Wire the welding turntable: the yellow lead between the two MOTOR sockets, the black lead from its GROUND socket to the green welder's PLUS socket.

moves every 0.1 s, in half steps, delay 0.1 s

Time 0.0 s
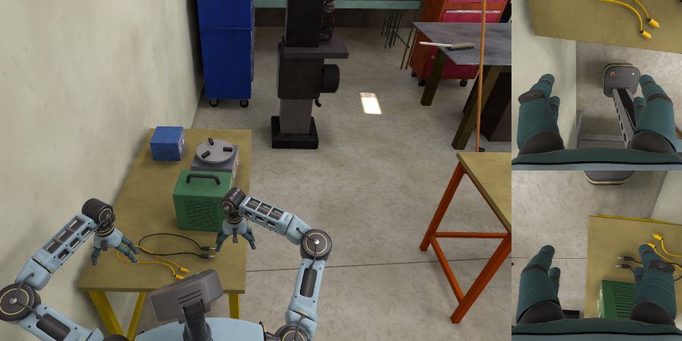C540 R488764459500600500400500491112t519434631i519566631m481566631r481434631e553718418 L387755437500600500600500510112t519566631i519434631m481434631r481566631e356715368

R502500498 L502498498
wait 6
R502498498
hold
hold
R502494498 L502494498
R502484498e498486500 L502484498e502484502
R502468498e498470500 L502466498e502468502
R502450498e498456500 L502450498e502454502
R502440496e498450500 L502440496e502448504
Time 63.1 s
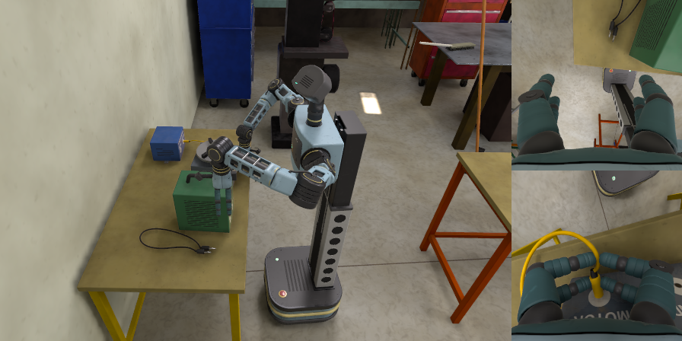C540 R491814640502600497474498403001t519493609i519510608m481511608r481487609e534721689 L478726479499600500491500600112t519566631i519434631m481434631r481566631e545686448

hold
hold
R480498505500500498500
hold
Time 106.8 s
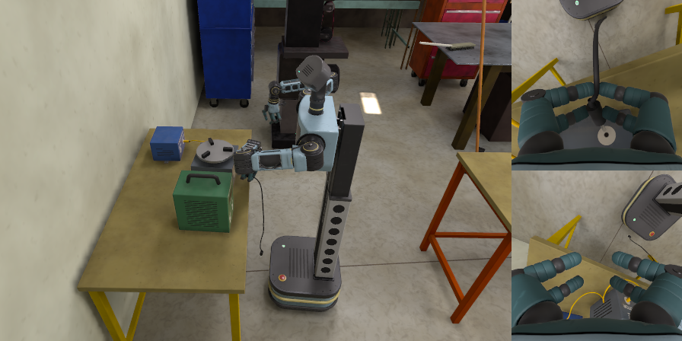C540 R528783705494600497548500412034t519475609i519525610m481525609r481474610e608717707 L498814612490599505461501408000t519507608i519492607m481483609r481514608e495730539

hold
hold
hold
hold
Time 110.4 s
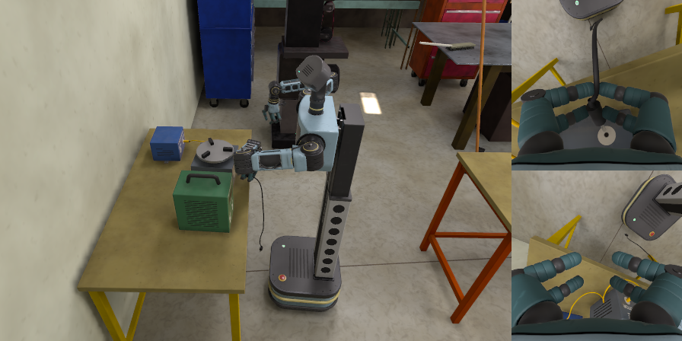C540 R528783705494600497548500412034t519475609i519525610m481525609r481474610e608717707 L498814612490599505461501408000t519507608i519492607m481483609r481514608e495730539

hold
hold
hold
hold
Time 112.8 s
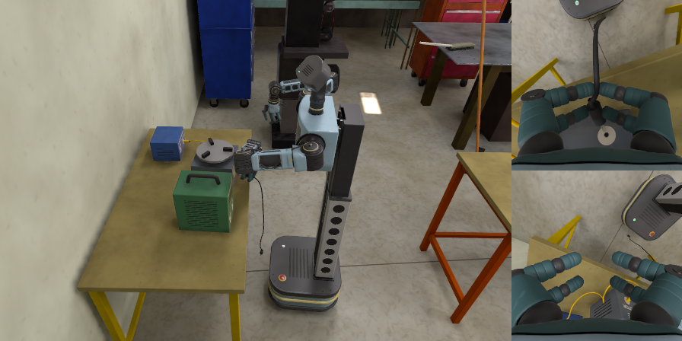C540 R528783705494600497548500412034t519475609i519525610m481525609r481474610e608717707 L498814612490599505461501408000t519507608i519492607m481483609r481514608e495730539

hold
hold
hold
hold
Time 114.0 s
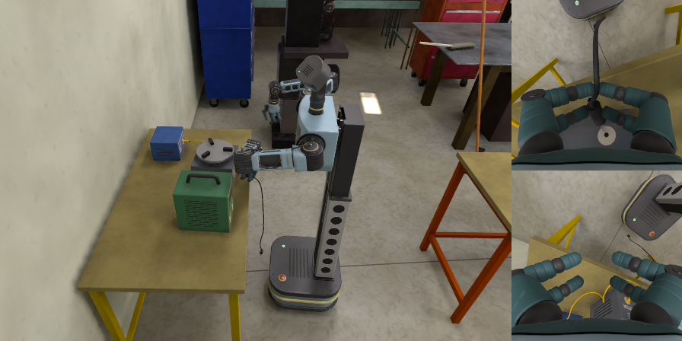C540 R528783705494600497548500412034t519475609i519525610m481525609r481474610e608717707 L498814612490599505461501408000t519507608i519492607m481483609r481514608e495730539

hold
hold
hold
hold
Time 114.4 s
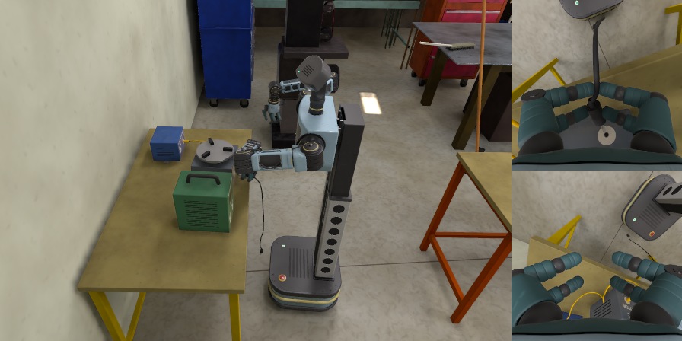C540 R528783705494600497548500412034t519475609i519525610m481525609r481474610e608717707 L498814612490599505461501408000t519507608i519492607m481483609r481514608e495730539

hold
hold
hold
hold
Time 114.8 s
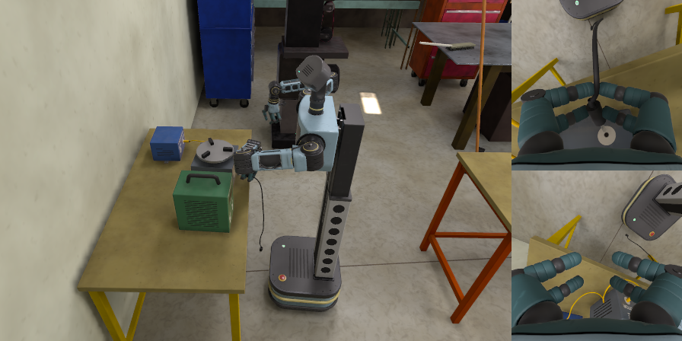C540 R528783705494600497548500412034t519475609i519525610m481525609r481474610e608717707 L498814612490599505461501408000t519507608i519492607m481483609r481514608e495730539

L494498498498504498500
L488498496496506498500
L482498499
L482498499
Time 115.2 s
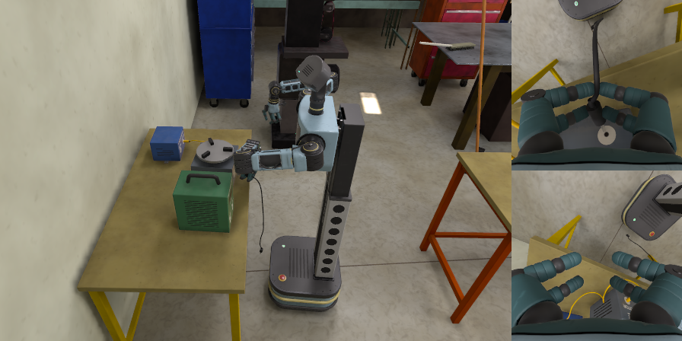C540 R528783705494600497548500412034t519475609i519525610m481525609r481474610e608717707 L496814612491600503459500409000t519507608i519492607m481483609r481514608e495729539

L482498501
L482498501
L482498501
L482498501
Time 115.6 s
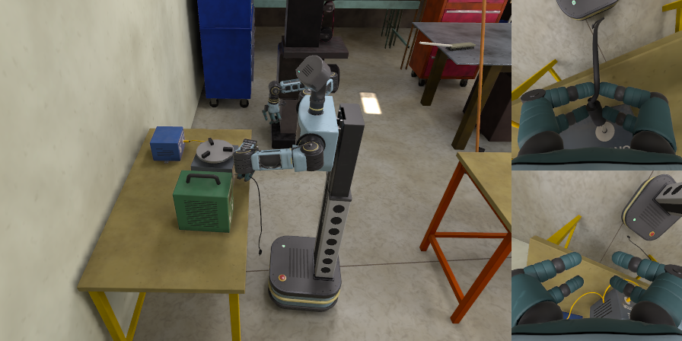C540 R528783705494600497548500412034t519475609i519525610m481525609r481474610e608717707 L493814612491600503459499409000t519507608i519492607m481483609r481514608e496730540

hold
hold
hold
hold
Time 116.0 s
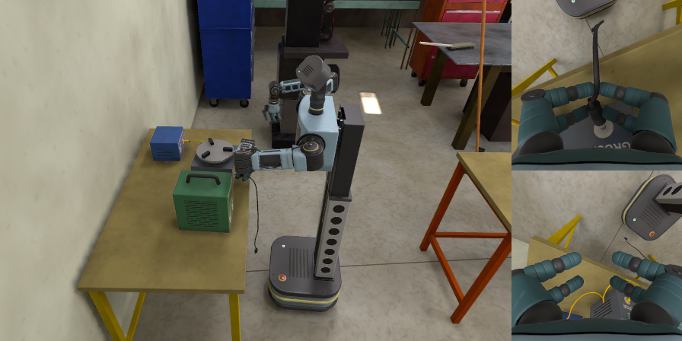C540 R528783705494600497548500412034t519475609i519525610m481525609r481474610e608717707 L491814612491600503459499409000t519507608i519492607m481483609r481514608e496730540

hold
hold
hold
L494500500500498500500
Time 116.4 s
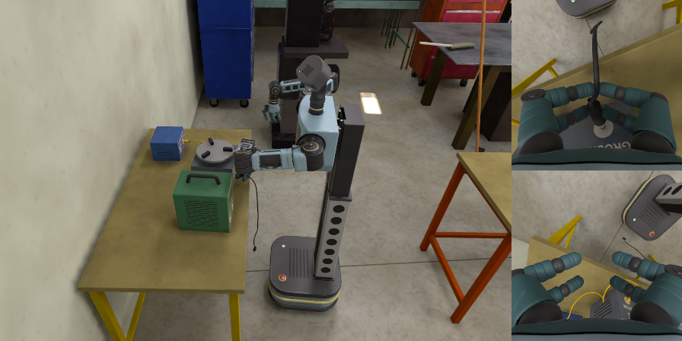C540 R528783705494600497548500412034t519475609i519525610m481525609r481474610e608717707 L491814612491600503459499409000t519507608i519492607m481483609r481514608e496730540

L490500500500494500500
L488498500500490500500
L488498502500486500500
L488500502500484500500
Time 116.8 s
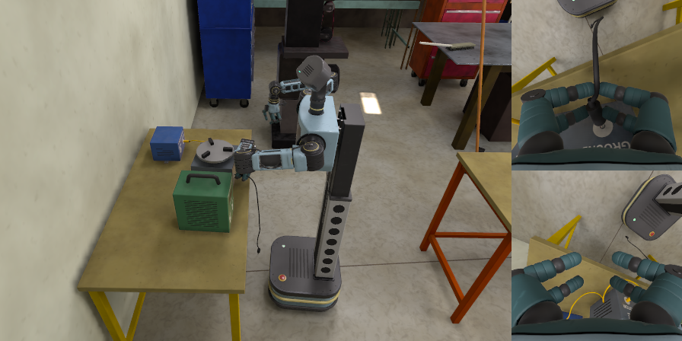C540 R529783705494600497548500412034t519475609i519525610m481525609r481474610e608717707 L490814612491600503462499408000t519507608i519492607m481483609r481514608e496730540

L490500502502482500500
L486500501502484500500
L482500501500488500500
L476500501
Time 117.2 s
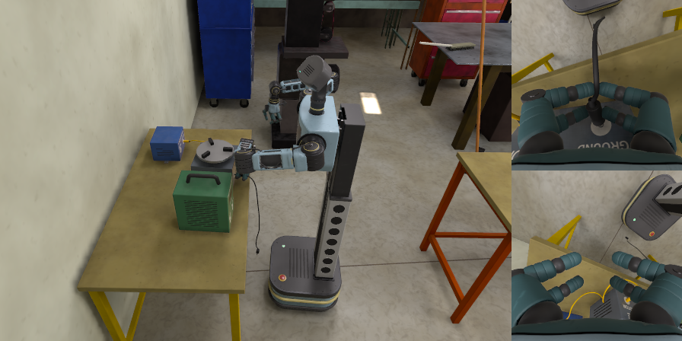C540 R529783705494600497548500412034t519475609i519525610m481525609r481474610e608717707 L489814613491600503470500405000t519507608i519492607m481483609r481513607e496730541

L472500501500498498500r500485488
L468500501500502498500
L464500501
L466500501
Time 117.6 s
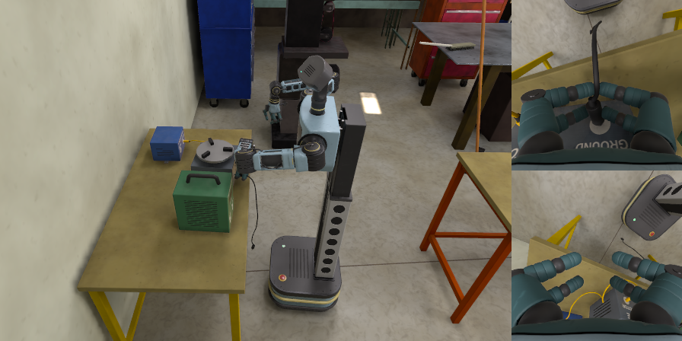C540 R530782705493600497548500412034t519475609i519525610m481525609r481474610e608717707 L488814613491600502469499405000t519507608i519492607m481483609r481513607e496731541

L474500501500500498500
L484500501
hold
hold
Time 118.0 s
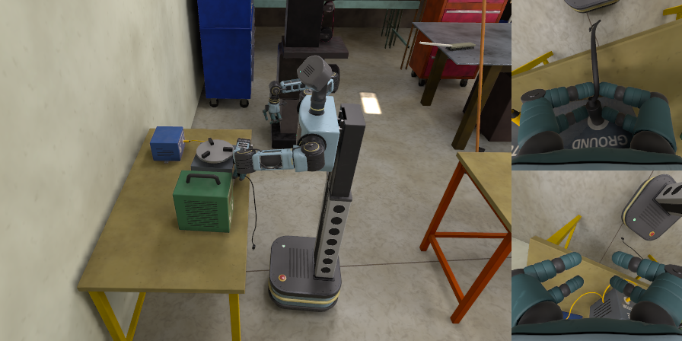C540 R529782705494600497548500412034t519475609i519525610m481525609r481474610e608717707 L486814613491600503468499405000t519507608i519492607m481483609r481513607e496731541

hold
hold
hold
hold
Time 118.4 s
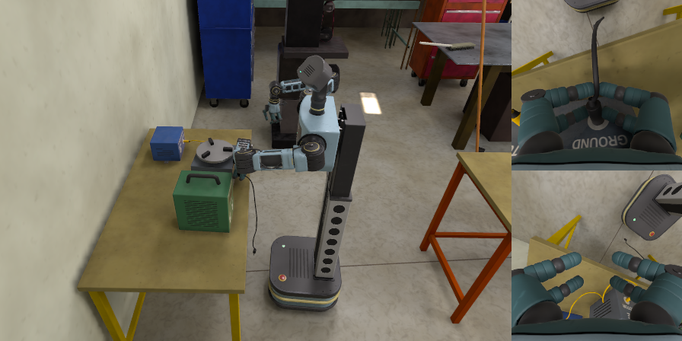C540 R529782705494600497548500412034t519475609i519525610m481525609r481474610e608717707 L486814613491600503468500405000t519507608i519492607m481483609r481513607e496731541

hold
hold
hold
hold
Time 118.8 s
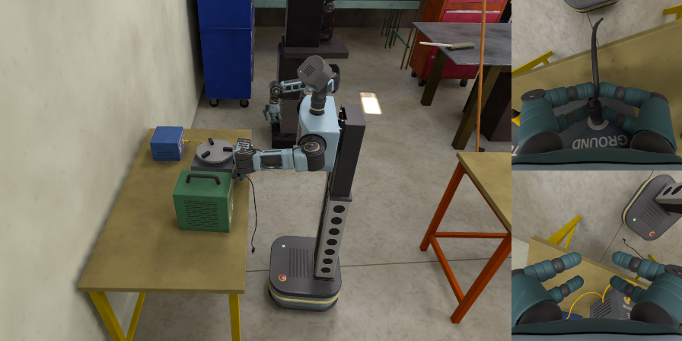C540 R529782705494600497548500412034t519475609i519525610m481525609r481474610e608717707 L486814613491600503469499405000t519507608i519492607m481483609r481513607e496731541

hold
hold
hold
hold
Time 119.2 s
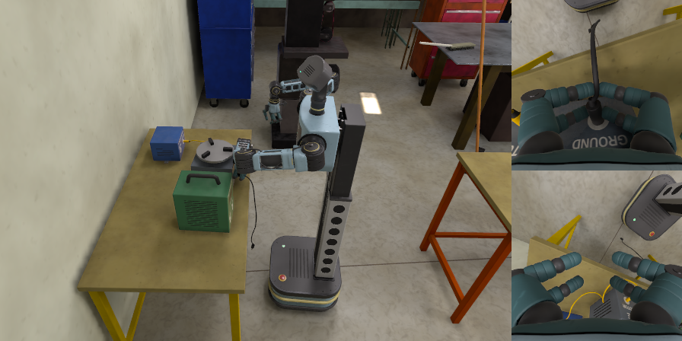C540 R529782705494600497548500412034t519475609i519525610m481525609r481474610e608717707 L486814613491600503469499405000t519507608i519492607m481483609r481513607e496731541

hold
hold
hold
hold
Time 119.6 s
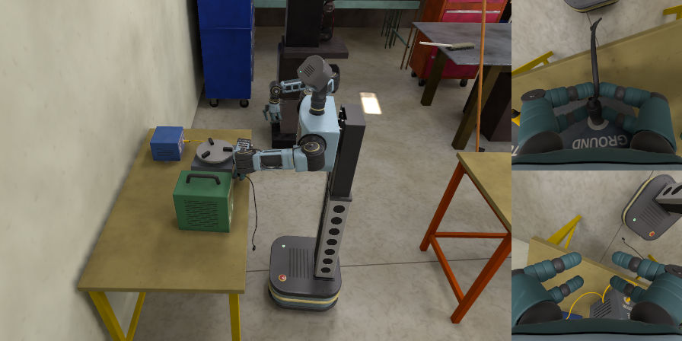C540 R529782705494600497548500412034t519475609i519525610m481525609r481474610e608717707 L486814613491600503469499405000t519507608i519492607m481483609r481513607e496731541

hold
hold
hold
hold
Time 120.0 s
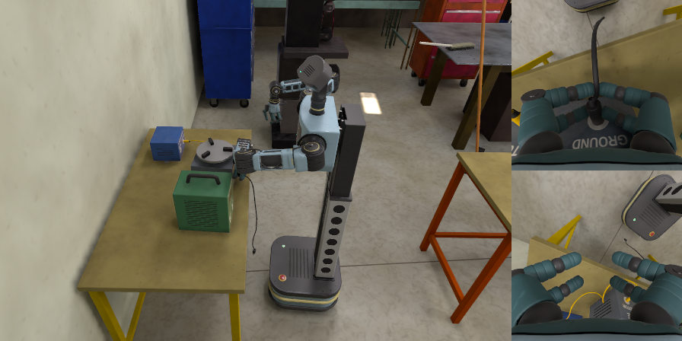C540 R529782705494600497548500412034t519475609i519525610m481525609r481474610e608717707 L486814613491600503469499405000t519507608i519492607m481483609r481513607e496731541

hold
hold
hold
hold
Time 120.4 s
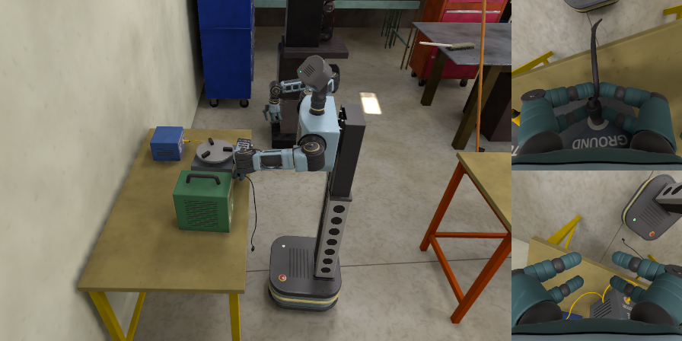C540 R529782705494600497548500412034t519475609i519525610m481525609r481474610e608717707 L486814613491600503469499405000t519507608i519492607m481483609r481513607e496731541

hold
hold
hold
hold
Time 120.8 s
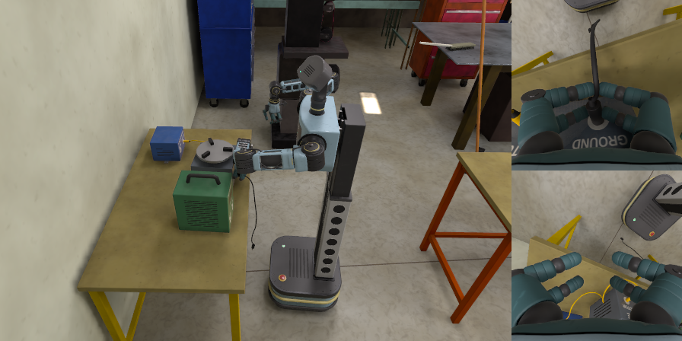C540 R529782705494600497548500412034t519475609i519525610m481525609r481474610e608717707 L486814613491600503469499405000t519507608i519492607m481483609r481513607e496731541

hold
hold
hold
hold
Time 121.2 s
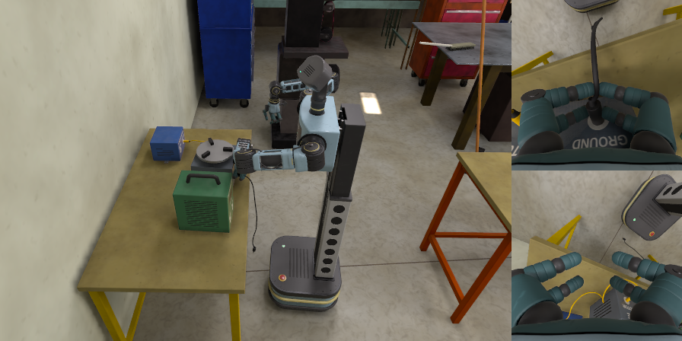C540 R529782705494600497548500412034t519475609i519525610m481525609r481474610e608717707 L486814613491600503469499405000t519507608i519492607m481483609r481513607e496731541

hold
hold
hold
hold
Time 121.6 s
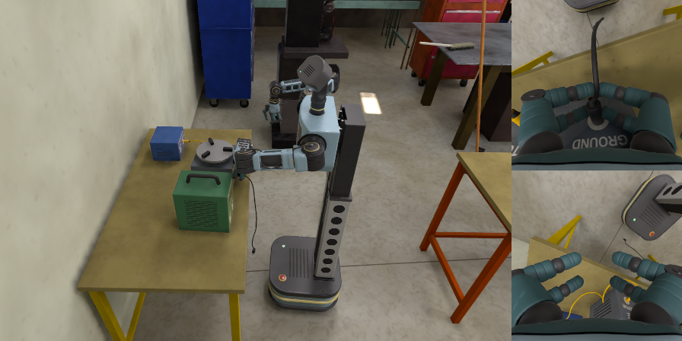C540 R529782705494600497548500412034t519475609i519525610m481525609r481474610e608717707 L486814613491600503469499405000t519507608i519492607m481483609r481513607e496731541

hold
hold
hold
hold
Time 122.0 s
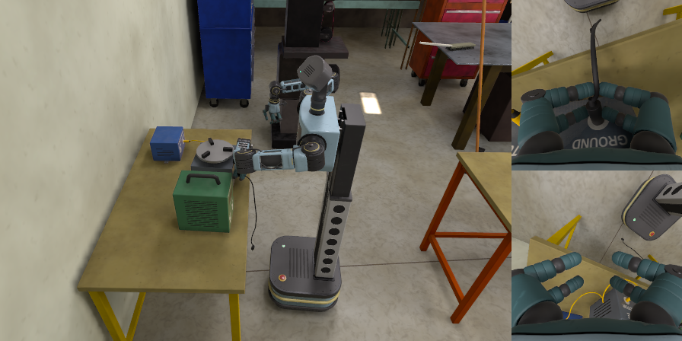C540 R529782705494600497548500412034t519475609i519525610m481525609r481474610e608717707 L486814613491600503469499405000t519507608i519492607m481483609r481513607e496731541

hold
hold
hold
hold
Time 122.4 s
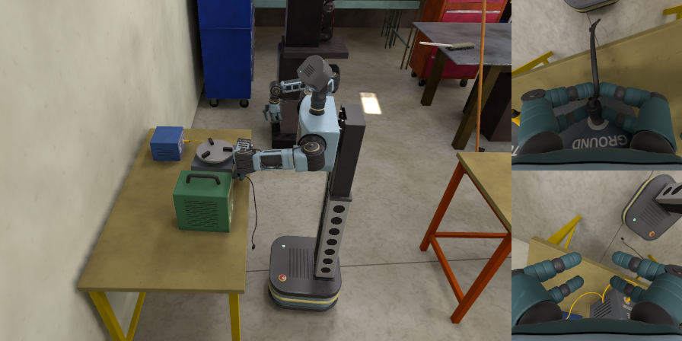C540 R529782705494600497548500412034t519475609i519525610m481525609r481474610e608717707 L486814613491600503469499405000t519507608i519492607m481483609r481513607e496731541

hold
hold
hold
hold
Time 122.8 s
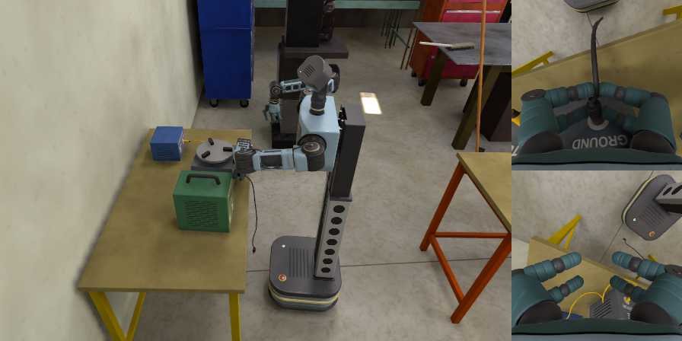C540 R529782705494600497548500412034t519475609i519525610m481525609r481474610e608717707 L486814613491600503469499405000t519507608i519492607m481483609r481513607e496731541

hold
hold
hold
hold
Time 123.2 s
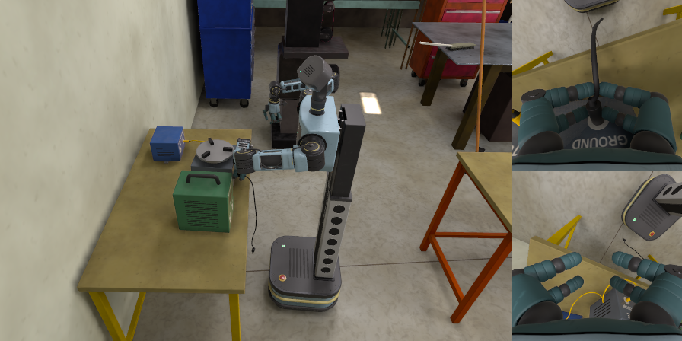C540 R529782705494600497548500412034t519475609i519525610m481525609r481474610e608717707 L486814613491600503469499405000t519507608i519492607m481483609r481513607e496731541

hold
hold
hold
L494500500500500498500
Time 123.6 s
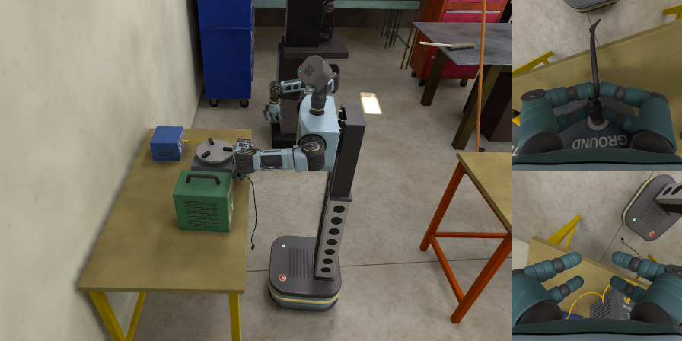C540 R529782705494600497548500412034t519475609i519525610m481525609r481474610e608717707 L486814613491600503469499405000t519507608i519492607m481483609r481513607e496731541

L500500498500504498500
L502500498
L504500498
hold
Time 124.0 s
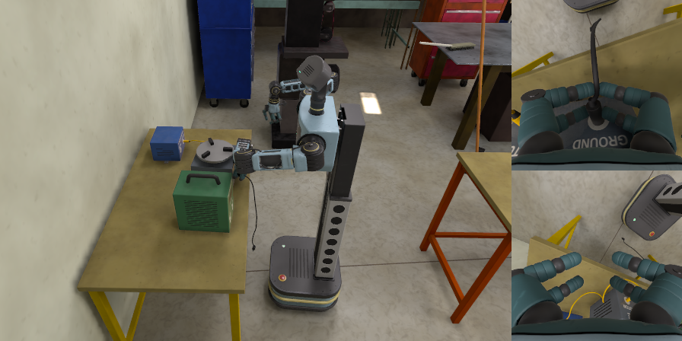C540 R528783705494600497548500412034t519475609i519525610m481525609r481474610e608717707 L486814613491600503467500406000t519507608i519492607m481483609r481513607e496730541

L504500498
hold
hold
hold
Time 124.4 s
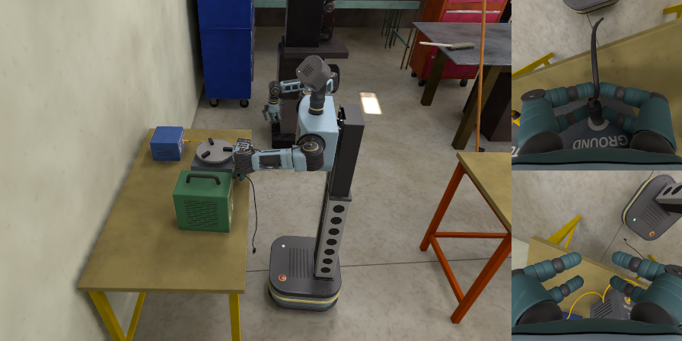C540 R528783705494600497548500412034t519475609i519525610m481525609r481474610e608717707 L486814613491600503467500406000t519507608i519492607m481483609r481513607e496730540

hold
hold
hold
Lt500491492i500514489m500516487r500486489
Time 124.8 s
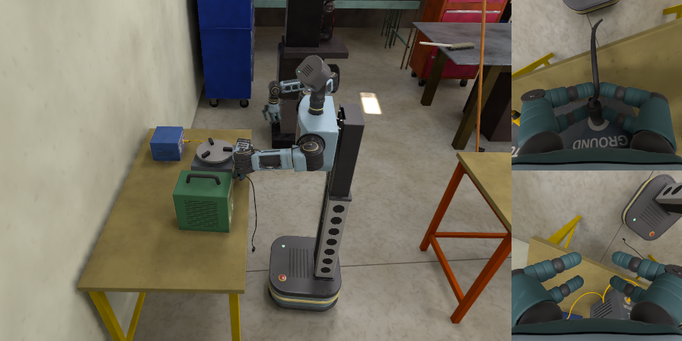C540 R528783705494600497548500412034t519475609i519525610m481525609r481474610e608717707 L486814613492600503467500406000t519507608i519492607m481483609r481513607e496730540

Lt500500497i500504496m500508494r500494495
Lt500511500i500490501m500498499r500506500
Lt500515502i500484503m500493501r500510502
L502500498t500516502i500482503m500492501r500511502
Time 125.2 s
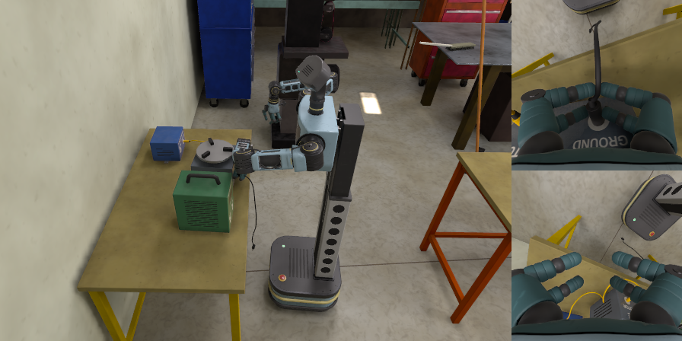C540 R528783705494600497548500412034t519475609i519525610m481525609r481474610e608717707 L486814613492600503467500406008t519514608i519489607m481482608r481516607e496730541

Lt500511501i500490502m500493501r500510502
Lt500504500m500497500r500504500
Lt500499500r500501500
Lm500501500r500499500
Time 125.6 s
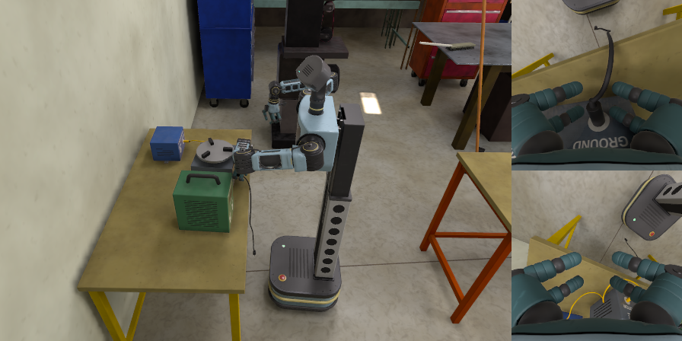C540 R528783705494600497548500412034t519475609i519525610m481525609r481474610e608717707 L486814613492600503467500406033t519525609i519476609m481475609r481525609e496731541

hold
hold
hold
L504504498
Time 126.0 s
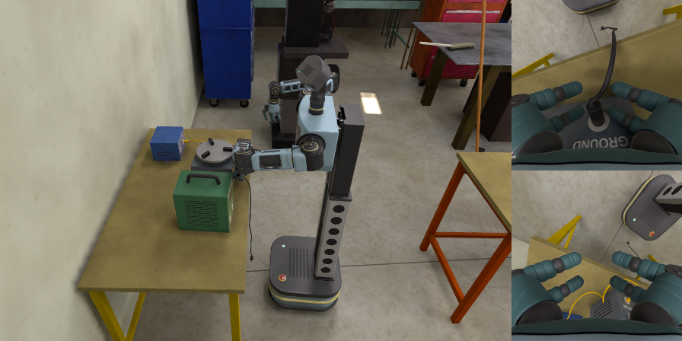C540 R528783705494600497548500412034t519475609i519525610m481525609r481474610e608717707 L486814613492600503467500406032t519524609i519476609m481476609r481524609e496731541

L508512498500502498500
L514520495
L516526495498504496500
L518528493498504496500
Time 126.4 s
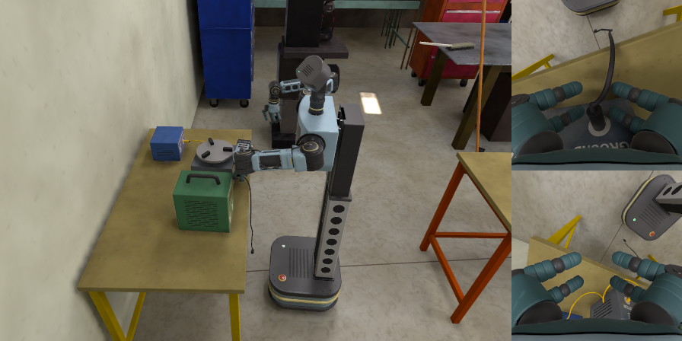C540 R528783705494600497548500412034t519475609i519525610m481525609r481474610e608717707 L487816613493600502466500406032t519524609i519476609m481476609r481524609e496732541

L518528493498504496500
L514524493
L510514496500502498500
hold
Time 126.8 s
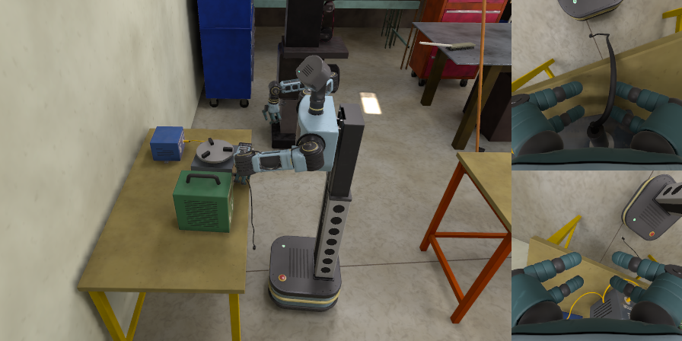C540 R528783705494600497548500412034t519475609i519525610m481525609r481474610e608717707 L490821612495600501464499407032t519524609i519476609m481476609r481524609e497735542

hold
L502500498
hold
hold
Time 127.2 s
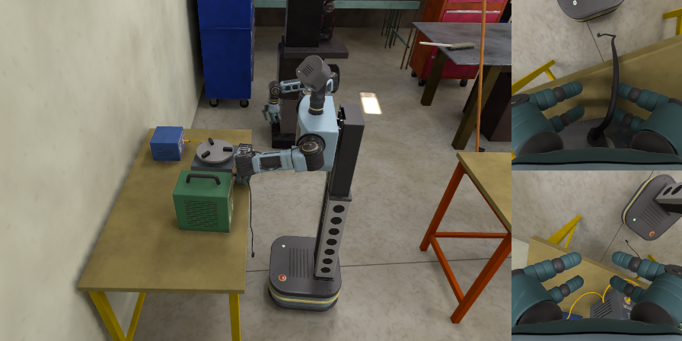C540 R528783705494600497548500412034t519475609i519525610m481525609r481474610e608717707 L490821612495600501464500407032t519524609i519476609m481476609r481524609e497735542

hold
hold
hold
hold
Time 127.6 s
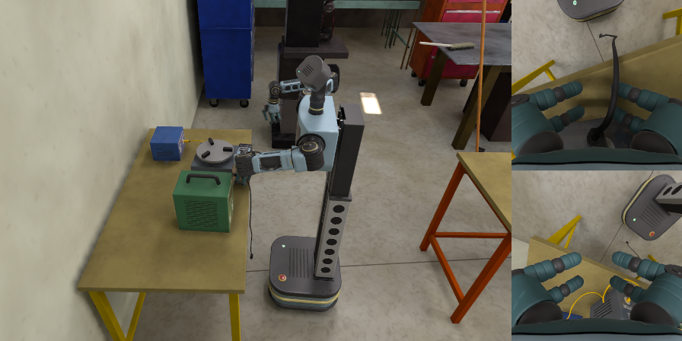C540 R528783705494600497548500412034t519475609i519525610m481525609r481474610e608717707 L490822612495600501464500407032t519524609i519476609m481476609r481524609e497735541

hold
hold
Lt500495500i500505500m500505500r500495500
hold
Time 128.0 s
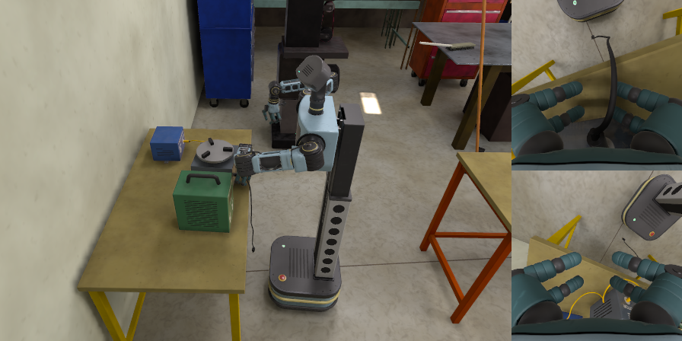C540 R528783705494600497548500412034t519475609i519525610m481525609r481474610e608717707 L490821612495600501464500407032t519524609i519476609m481476609r481524609e497735541

Lt500495500i500505500m500505500r500495500
Lt500495500i500505500m500505500r500495500
Lt500495500i500505500m500505500r500495500
Lt500495500i500505500m500505500r500495500
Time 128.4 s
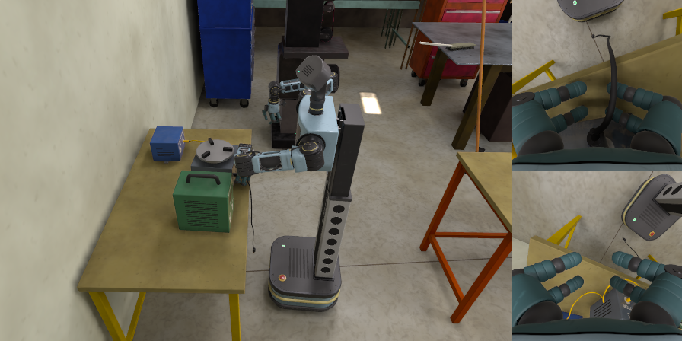C540 R528783705494600497548500412034t519475609i519525610m481525609r481474610e608717707 L490821612495600501464500407019t519517609i519482609m481482609r481518609e497735541

Lt500495500i500505500m500505500r500495500
Lt500495500i500505500m500505500r500495500
Lt500495500i500505500m500505500r500495500
Lt500495500i500505500m500505500r500495500
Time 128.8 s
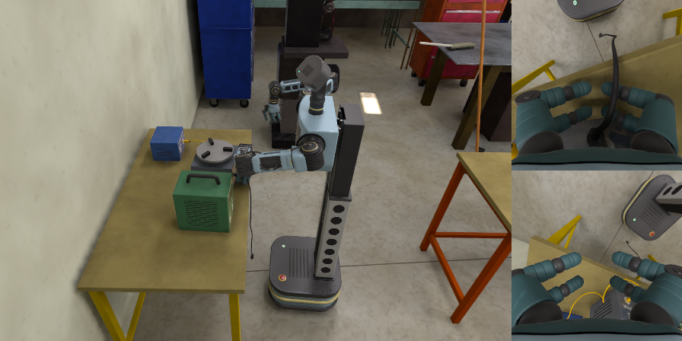C540 R528783705494600497548500412034t519475609i519525610m481525609r481474610e608717707 L490821612495600501464500407007t519511609i519488609m481488609r481512609e497735541

Lt500495500i500505500m500505500r500495500
Lt500495500i500505500m500505500r500495500
Lt500499500i500501500m500501500r500499500
Lt500497497i500505496m500505496r500495496
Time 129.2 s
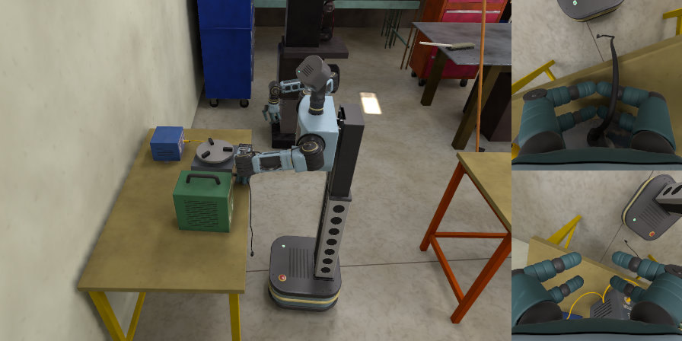C540 R528783705494600497548500412034t519475609i519525610m481525609r481474610e608717707 L490821612495600501464500407000t519506610i519492610m481493609r481507609e497735541

Lt500498498i500504497m500503498r500497498
Li500503498
hold
hold
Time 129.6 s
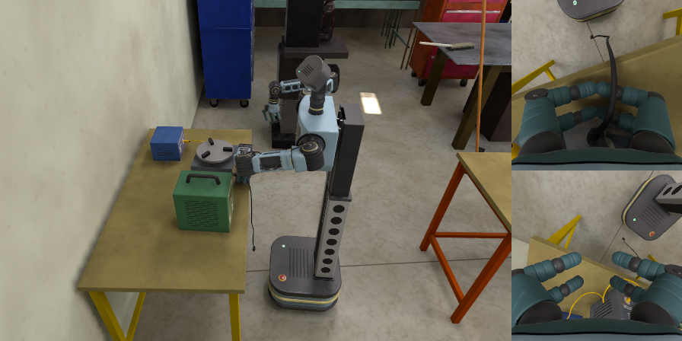C540 R528783705494600497548500412034t519475609i519525610m481525609r481474610e608717707 L490821612495600501464500407000t519506609i519493609m481494609r481506609e497735541

hold
Lr500498499
Lm500502499
Lt500499500
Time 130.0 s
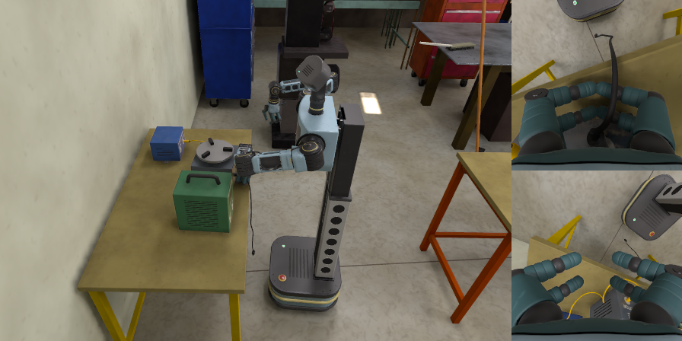C540 R528783705494600497548500412034t519475609i519525610m481525609r481474610e608717707 L490821612495600501464500407000t519505609i519493609m481494609r481506609e497735541

Lt500499500i500502499
Lt500499499
hold
hold
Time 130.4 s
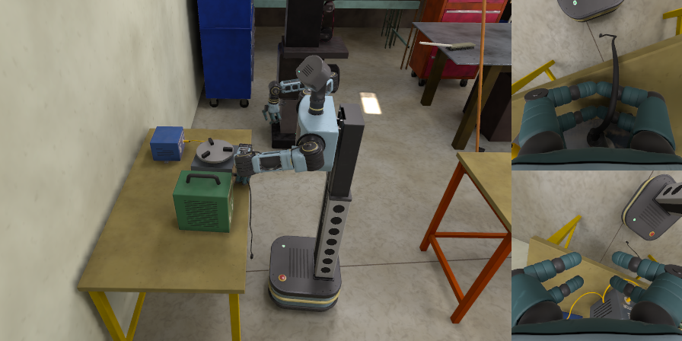C540 R528783705494600497548500412034t519475609i519525610m481525609r481474610e608717707 L490821612495600501464500407000t519506609i519493609m481494609r481507609e497735541

Li500502498
Lt500499499
hold
hold
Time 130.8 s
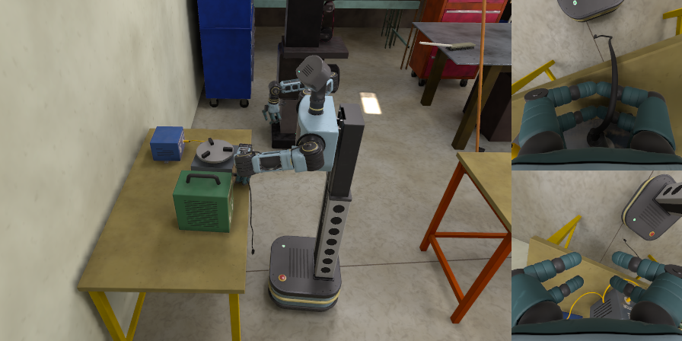C540 R528783705494600497548500412034t519475609i519525610m481525609r481474610e608717707 L490821612495600501464500407000t519506609i519493609m481494609r481507609e497735541

Li500501499r500499499
hold
Lm500501499
hold
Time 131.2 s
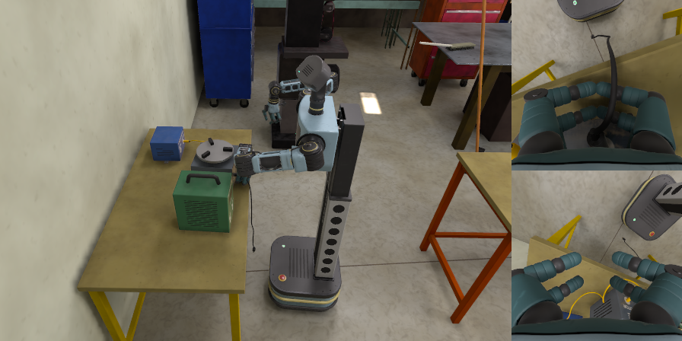C540 R528783705494600497548500412034t519475609i519525610m481525609r481474610e608717707 L490821612495600501464500407000t519506609i519493609m481494609r481507609e497735541

hold
hold
hold
hold
